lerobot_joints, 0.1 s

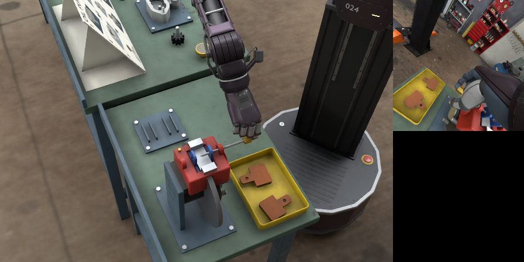R joints 94 43 -93 86 101 -55 -14, 568 -111 1031, -1 0 -100, 60 80 -1, 13, tips 13 22 105, 16 58 106, 5 37 62, -8 34 56, -18 33 50. Torso joints 678. Base. Camera 1210 113 1952, -51 -28 -81, -48 88 0
{"j1.pos": 93.9, "j2.pos": 43.2, "j3.pos": -92.6, "j4.pos": 85.7, "j5.pos": 101.5, "j6.pos": -54.7, "j7.pos": -13.6, "grip.pos": 16, "thumb_x.pos": 13.1, "thumb_y.pos": 21.7, "thumb_z.pos": 104.7, "index_x.pos": 15.9, "index_y.pos": 57.7, "index_z.pos": 105.6, "middle_x.pos": 5.3, "middle_y.pos": 36.9, "middle_z.pos": 62.1, "ring_x.pos": -8.1, "ring_y.pos": 33.7, "ring_z.pos": 55.6, "little_x.pos": -17.9, "little_y.pos": 33.3, "little_z.pos": 49.7, "t1.pos": 677.9, "forward.pos": 0.0, "left.pos": 0.0, "turn_left.pos": 0.0}

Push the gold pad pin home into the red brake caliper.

{"j1.pos": 93.3, "j2.pos": 42.3, "j3.pos": -91.7, "j4.pos": 80.7, "j5.pos": 102.4, "j6.pos": -55.5, "j7.pos": -17.3, "grip.pos": 16, "thumb_x.pos": 13.1, "thumb_y.pos": 21.3, "thumb_z.pos": 104.7, "index_x.pos": 12.4, "index_y.pos": 57.7, "index_z.pos": 104.7, "middle_x.pos": 5.2, "middle_y.pos": 36.2, "middle_z.pos": 62.0, "ring_x.pos": -8.2, "ring_y.pos": 33.8, "ring_z.pos": 55.2, "little_x.pos": -17.4, "little_y.pos": 33.4, "little_z.pos": 49.1, "t1.pos": 678.0, "forward.pos": 0.0, "left.pos": 0.0, "turn_left.pos": 0.0}
